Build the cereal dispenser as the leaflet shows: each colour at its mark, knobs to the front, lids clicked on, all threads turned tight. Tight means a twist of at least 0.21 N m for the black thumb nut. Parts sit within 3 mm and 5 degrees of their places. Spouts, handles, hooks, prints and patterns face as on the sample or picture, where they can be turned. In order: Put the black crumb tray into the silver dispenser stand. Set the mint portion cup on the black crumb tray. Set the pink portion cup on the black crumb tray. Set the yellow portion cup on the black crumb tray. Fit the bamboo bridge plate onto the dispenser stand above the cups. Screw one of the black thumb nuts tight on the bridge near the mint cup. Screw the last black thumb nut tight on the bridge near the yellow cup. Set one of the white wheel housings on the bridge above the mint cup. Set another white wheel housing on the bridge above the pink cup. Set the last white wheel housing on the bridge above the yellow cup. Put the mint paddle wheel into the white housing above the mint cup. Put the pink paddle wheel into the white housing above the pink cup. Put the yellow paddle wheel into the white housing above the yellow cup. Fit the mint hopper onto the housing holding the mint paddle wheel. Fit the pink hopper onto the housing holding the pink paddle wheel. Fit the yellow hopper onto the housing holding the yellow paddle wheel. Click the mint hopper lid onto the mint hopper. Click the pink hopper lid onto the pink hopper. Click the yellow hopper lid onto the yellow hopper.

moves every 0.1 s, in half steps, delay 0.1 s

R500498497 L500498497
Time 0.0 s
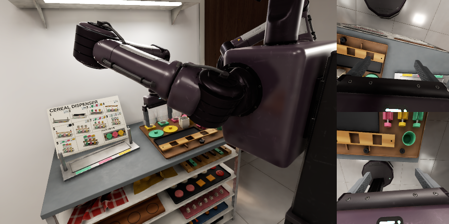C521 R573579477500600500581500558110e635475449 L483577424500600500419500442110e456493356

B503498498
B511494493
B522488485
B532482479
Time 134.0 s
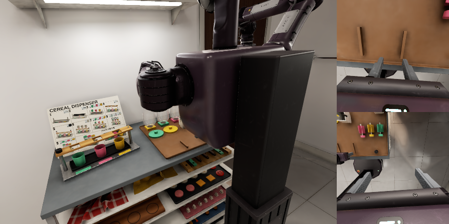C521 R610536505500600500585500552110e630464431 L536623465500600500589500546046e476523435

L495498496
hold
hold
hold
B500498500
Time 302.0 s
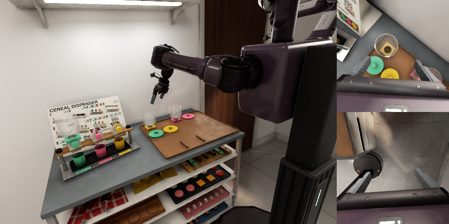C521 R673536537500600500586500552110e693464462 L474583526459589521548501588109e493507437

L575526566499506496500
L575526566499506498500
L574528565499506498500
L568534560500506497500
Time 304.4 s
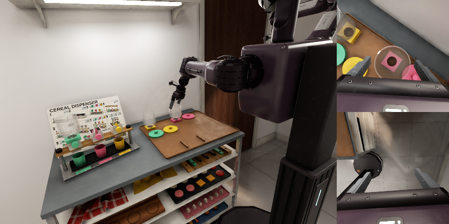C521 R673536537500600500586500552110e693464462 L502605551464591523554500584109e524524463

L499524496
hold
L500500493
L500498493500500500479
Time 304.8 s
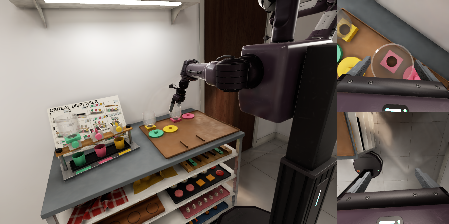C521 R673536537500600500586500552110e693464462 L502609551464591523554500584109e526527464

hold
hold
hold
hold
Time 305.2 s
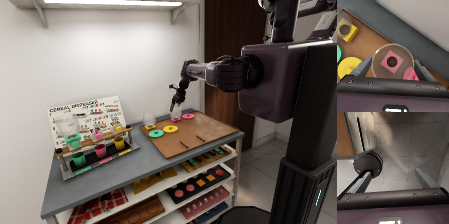C521 R673536537500600500586500552110e693464462 L502609551464591522554500584094e526527464

hold
hold
L501498494500500500495
hold
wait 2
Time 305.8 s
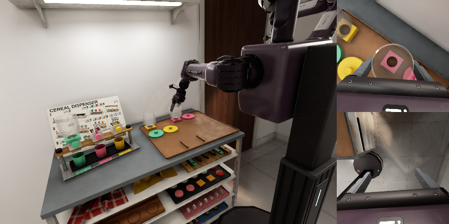C521 R673536537500600500586500552110e693464462 L502609551464591522554500584093e526527464

L498486494
L498468494
L496442488
L493420480e472446486
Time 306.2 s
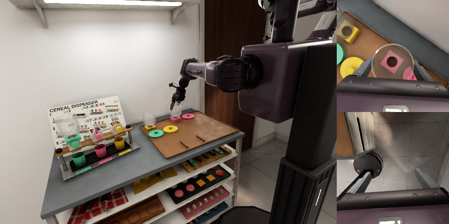C521 R673536537500600500586500552110e693464462 L502605551464591522554500584093e525525463

L481408467502498499500
L471410450500496500500
L460422435500496500500
L454436427e436450443
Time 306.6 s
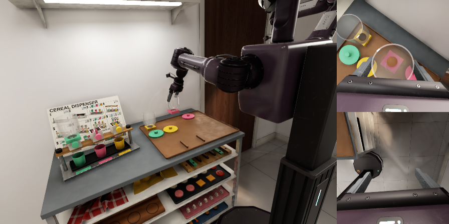C521 R673536537500600500586500552110e693464462 L498586543464590522553500585093e514512457

L447448420500498500500e443440435
L445460414500496500500e452438431
L444468409499496498500e456450428
L443474408499496498500e455468424
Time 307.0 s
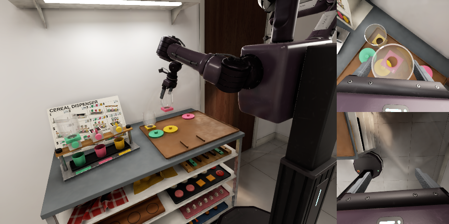C521 R673536537500600500586500552110e693464462 L486576526463590522551500586093e500499442

L443478411500496500500
L439480413500496500500
L435480414500496500500
L433480415500496500500
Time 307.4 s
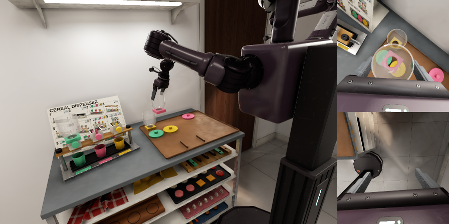C521 R673536537500600500586500552110e693464463 L473571507463591521548500588093e489494423

L433478418500496500500
L430478420498496501500
L428480424498496501500e486508436
L426480428500496500500e490508438
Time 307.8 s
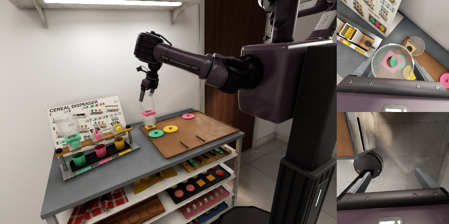C521 R673536537500600500586500552110e693464463 L457567489462591520546500589093e483497405

L422478430500496500500
L420478430500496500500
L417478434500496500500
L417478439
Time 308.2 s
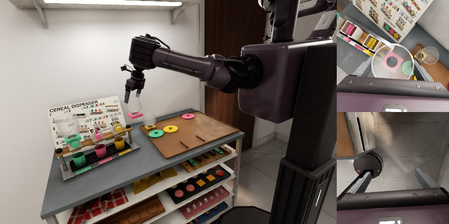C521 R673536537500600500586500552110e693464463 L440562474462591519543500590093e480500391

L415478443498496501500
L412480443
L413482445501496502500
L413484445
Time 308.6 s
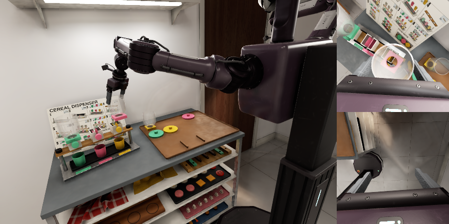C521 R673536537500600500586500552110e693464463 L420558462462591517541500591093e480502386

L412488443501498502500
L416498445
L425516451498498501500
L437530461
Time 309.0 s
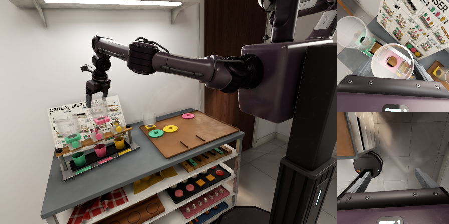C521 R672535537500600500586500552110e693464463 L401558450462591517540499592093e479503387

L464534477501498502500
L489526491501498502500
L502512496
hold
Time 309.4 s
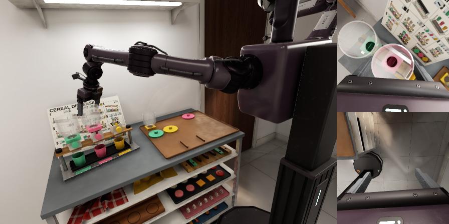C521 R672535537500600500586500552110e693464463 L393565446461591517539500592093e479506389

hold
hold
hold
hold
L504496499
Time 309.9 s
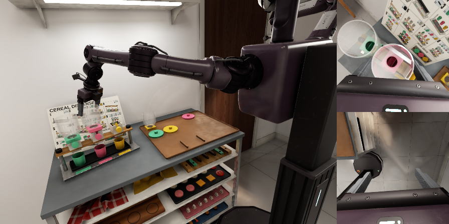C521 R672536537500600500586500552110e693464463 L393565446461591517539500592093e479506389

L507496503
hold
hold
hold
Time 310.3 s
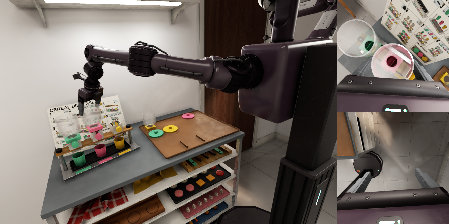C521 R672536537500600500586500552110e693464463 L394565447461591517539500592093e479506389

hold
L504500499
L504502499
L502506499
L502508499498500501500
L504508499
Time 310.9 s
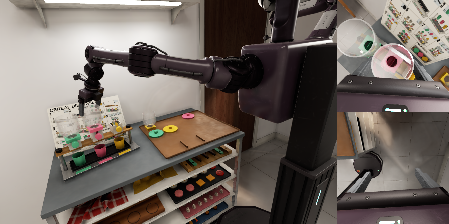C521 R672535537500600500586500552110e693464463 L394566447461591517539500592093e478506389

L504508499
L503508498
L505508496
L503508498
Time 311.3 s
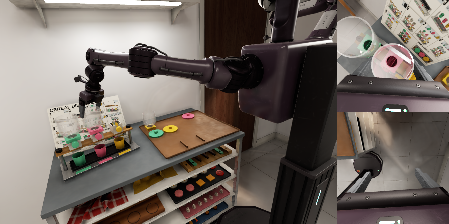C521 R672536537500600500586500552110e693464463 L393569447461591516539501592093e478507389

L503506498
L503498498
L502498499
hold
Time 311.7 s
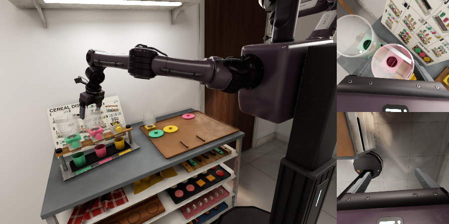C521 R673536537500600500586500552110e693464463 L394570447461591516539501592093e478508389

hold
hold
hold
L503498498500500500512
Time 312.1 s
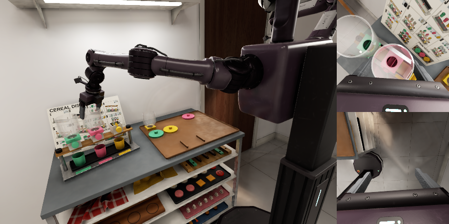C521 R673536537500600500586500552110e693464463 L394570447461591516539500592093e478508389

hold
hold
hold
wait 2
L503496500
